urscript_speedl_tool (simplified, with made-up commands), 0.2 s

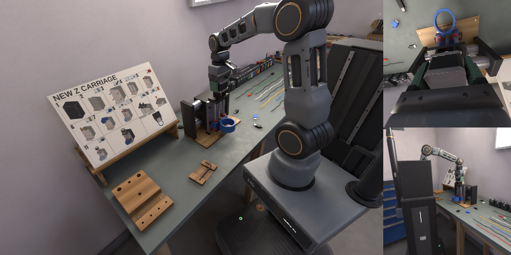R 100 366 783, 0 100 1, -72 1 -70, 68. Base. Camera 637, -5 61 79, 100 8 0

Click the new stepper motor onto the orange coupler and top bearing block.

speedl(in_tool([0.002, -0.001, -0.141, 0.00, 0.00, 0.00]), a=5)
rq_move(71)
set_base([0.000, 0.000, 0.00])
